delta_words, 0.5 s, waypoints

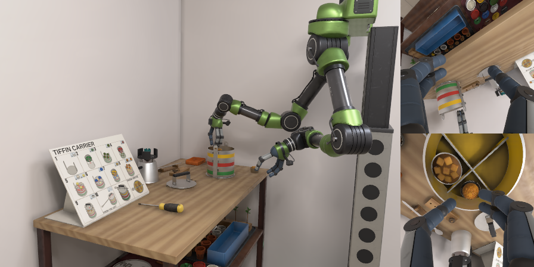R 82 344 1872, -7 100 -4, 48 0 -88, 35, tips 0 -26 146, 12 26 146, -12 25 147. L 288 392 1494, -53 81 26, -79 -36 -49, 66, tips 0 42 146, 12 -41 147, -12 -40 147. Base. Camera 1342, 0 15 99, 100 -2 0

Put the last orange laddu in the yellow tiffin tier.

R left 25 down 5 away 136 tipaway 3 ccw 10 tipright 4 open 21t500489500i500510500m500511500 L left 36 up 1 away 145 tipnear 11 cw 23 tipright 13 open 1t500500500i500500500m500500500 B500500500
